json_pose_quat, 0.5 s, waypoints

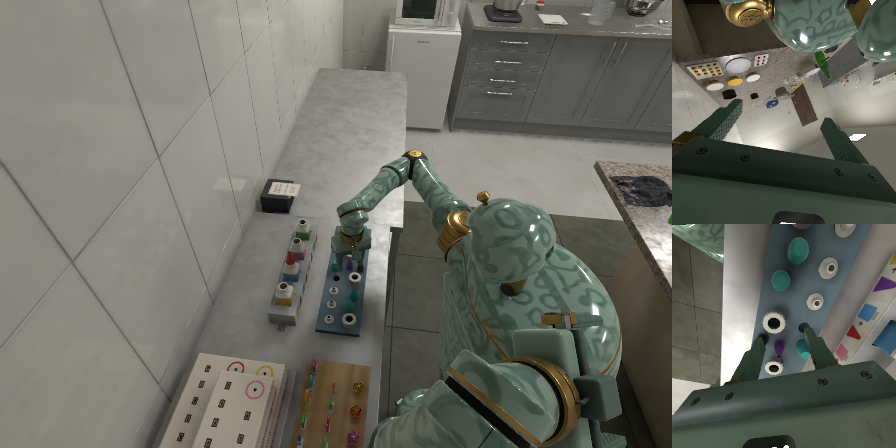R 354 -360 917, 1 0 -100, 97 25 1, 56. L 183 264 1436, -84 -25 -48, -5 -84 54, 110. Base. Camera 483 421 1846, -8 -72 -69, -99 11 0
{"right": {"position": [0.354, -0.360, 0.917], "rotation": [0.003, 0.612, 0.791, 0.002], "gripper": 0.056}, "left": {"position": [0.183, 0.264, 1.436], "rotation": [0.234, 0.846, -0.157, -0.452], "gripper": 0.110}, "base": [0.000, 0.000, 0.000]}

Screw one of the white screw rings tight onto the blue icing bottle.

{"right": {"position": [0.337, -0.359, 0.899], "rotation": [0.000, 0.605, 0.796, -0.001]}}
